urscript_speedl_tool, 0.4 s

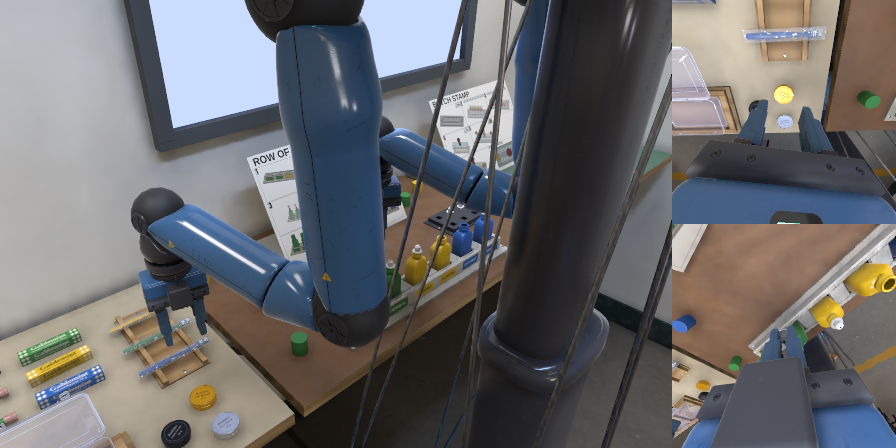R 75 548 927, 3 100 -1, 99 -3 14, 11. L -267 561 643, 0 100 0, 88 0 47, 45. Base. Camera 710, -1 49 87, 100 2 0

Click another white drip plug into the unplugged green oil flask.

speedl(in_tool([-0.209, -0.111, 0.006, 0.04, 0.05, 0.00]), a=5) # right
rq_move(255) # right
speedl(in_tool([0.000, 0.000, 0.000, 0.00, 0.00, 0.00]), a=5) # left
rq_move(133) # left
set_base([0.000, 0.000, 0.000])
